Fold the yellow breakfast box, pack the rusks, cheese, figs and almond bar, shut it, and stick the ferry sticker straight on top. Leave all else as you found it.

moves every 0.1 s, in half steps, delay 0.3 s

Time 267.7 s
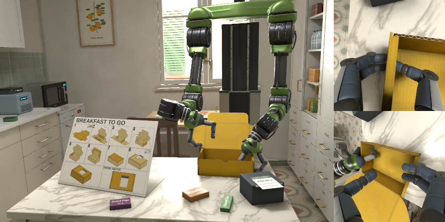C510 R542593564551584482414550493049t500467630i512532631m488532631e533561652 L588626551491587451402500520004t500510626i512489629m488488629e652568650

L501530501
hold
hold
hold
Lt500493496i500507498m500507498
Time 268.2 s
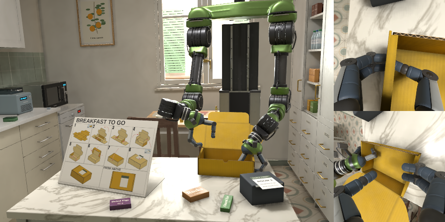C510 R542593564551584482414550493049t500467630i512532631m488532631e533561651 L588626551490586450402500520003t500509625i512489628m488488628e652567650

Lt500499500i500502500m500502500
Lt500501500i500499500m500499500
L504524504500500500500t500503501i500498500m500498500
Lt500504501i500497500m500497500
Lt500508501i500494500m500494500
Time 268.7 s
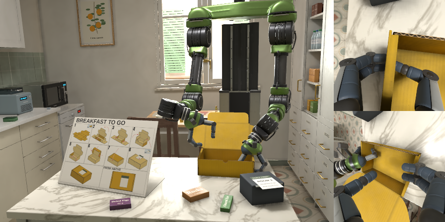C510 R542593564551584482414550493049t500467630i512532631m488532631e533561651 L588627551490587451402500520004t500509625i512488628m488487628e651568649

Lt500517503i500484502m500484502
Lt500518503i500484502m500484502
Lt500514503
Li500494501m500490502
Lt500504501m500491502
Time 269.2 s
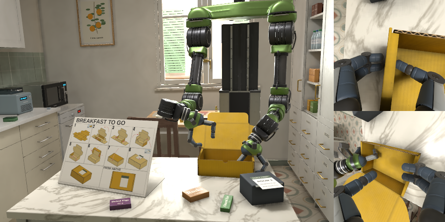C510 R542593564551584482414550493049t500467630i512532631m488532631e533561651 L588628551491588453402500519027t500522627i512477629m488478629e651568649

L503518503t500504502m500491503
Lt500504501
Lt500504501i500499500m500493503
L504514501t500504501
L504504499497502500500m500493504
L504492493497504500500
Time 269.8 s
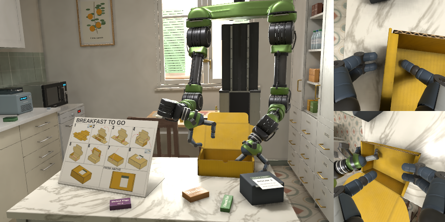C510 R542593564551584482414550493049t500467630i512532631m488532631e533561651 L588628551491587452402500520046t500532629i512469630m488469629e651568649

L504474490t500502501m500494504
L503450489497504503500t500499500
L501424493497504503500m500501500
L500408503503504503500m500505498
L497408517517504503500t500499500
L493418530531504506500
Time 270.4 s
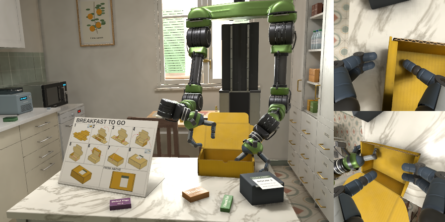C510 R542593563551584482414550493049t500467630i512532631m488532631e533561651 L588624549490587452402500521053t500535630i512468630m488462633e651568649

L488438540547504510500m500502499
L484454547557506512500
L483464551561506513500
L484470549559508512500
L488476542549506510500
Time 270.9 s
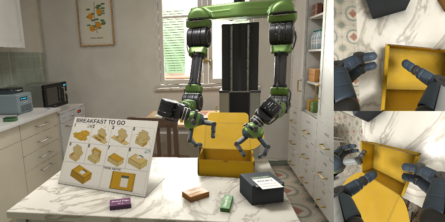C510 R542593564551584482414550493049t500467630i512532631m488532631e533561652 L587608553485592464403494524049t500534630i512468630m488467631e650567646

L493486532538506507500
L497508520
L499524510
L500534506
L500532503
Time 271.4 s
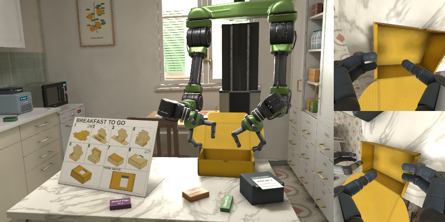C510 R542593564551584482414550493049t500467630i512532631m488532631e533561652 L584602563477597501405478522048t500534630i512468630m488468630e647566637

L500528503
L501522501
L501518501
L501518501
Lm500499502
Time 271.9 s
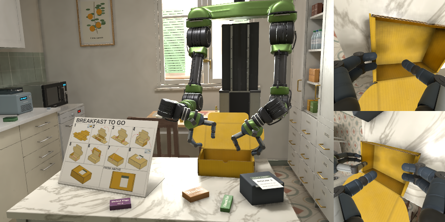C510 R542593564551584482414550493049t500467630i512532631m488532631e533561652 L583608564477597506406476522048t500534630i512468630m488468630e646566636

L500510503i500497503m500498503
L499494501m500497504
L499472501i500496504m500496504
L500442503i500496503
L500422503i500498501
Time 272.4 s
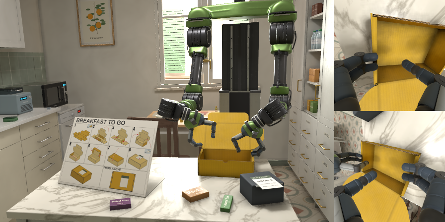C510 R542593564551584482414550493049t500467630i512532631m488532631e533561651 L584609564477597505405477522046t500534630i512470628m488470628e646566636

L501418504i500501499m500501499
L501436504
L501460501
hold
hold
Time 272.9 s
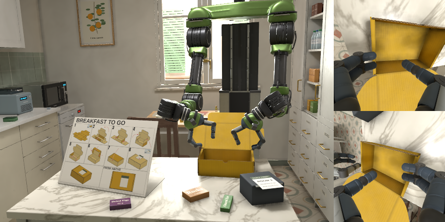C510 R542593563551584482414550493049t500467630i512532631m488532631e533561652 L583598564477597505405476522049t500534630i512467632m488467632e646566635

L501498501
hold
hold
hold
hold
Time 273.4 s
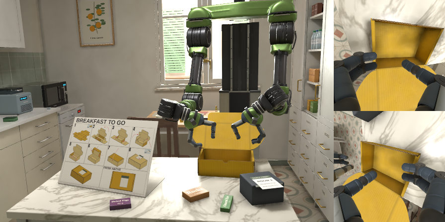C510 R542593563551584482414550493049t500467630i512532631m488532631e533561652 L583593563477597505406476522048t500534630i512468631m488468631e645565634

L501500501
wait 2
R501496501 L503496503
R501484501e499486499 L503484503e500486497
R501466501e499468499 L501466501e500468497
R500448503e499452499 L501448501e499452496
R501436504e499446499 L501436501e497444494
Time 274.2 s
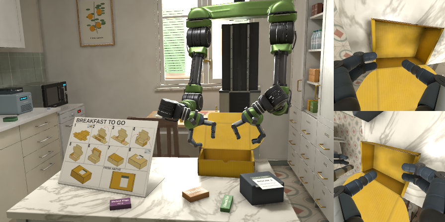C510 R542593564551584482414550493049t500467630i512532631m488532631e533561652 L584593564477597505406476522048t500534630i512468631m488468631e645565634

R501436504e499444499 L501436501e499444496
R501440501e499444499 L501438501e499444496
R501450501e499444499 L501450501e499444499
R501464501e499452499 L501466501e500452500
hold
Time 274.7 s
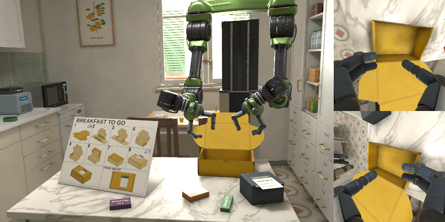C510 R542582564551584482414550493049t500467630i512532631m488532631e533553652 L584582564477597505406476522048t500534630i512468631m488468631e645557634

hold
hold
hold
hold
Lt500506506i500494506m500494506
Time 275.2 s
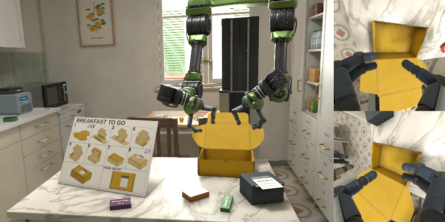C510 R542577564551584482414550493049t500467630i512532631m488532631e533545652 L584577563477597505405476522048t500534630i512468631m488468631e646549634

Lt500520514i500481514m500480514
Lt500533515i500472515m500471515
L500498503t500533510i500470510m500470510
hold
Lt500510499i500489500m500489500
Li500494499m500494499
Li500496499
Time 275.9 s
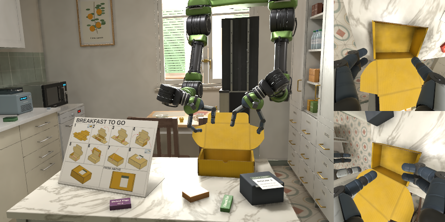C510 R542577564551584482414550493049t500467630i512532631m488532631e533545652 L584577563477597505406476522108t500565646i512439647m488439647e646549634

Lt500501500
Rt500494506i500506506m500506506
Rt500480514i500520514m500519514 Li500499500
Rt500466515i500529515m500529515
Rt500467509i500530510m500530510
Rt500479503
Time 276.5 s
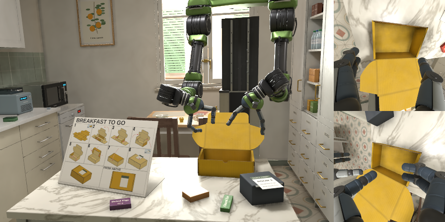C510 R542577564551584482414550493051t500465631i512533632m488533632e533545652 L584577564477597505406476522126t500575645i512427647m488427647e646549634

Rt500490500i500510501m500510501
Ri500506499m500506499
hold
R503496506501502501500t500505500i500496500m500496500 L504498501497500500500t500495500i500505500m500505500
R511484520511504509500t500512500i500488500m500489500 L511500497486508497500t500488500i500512500m500512500
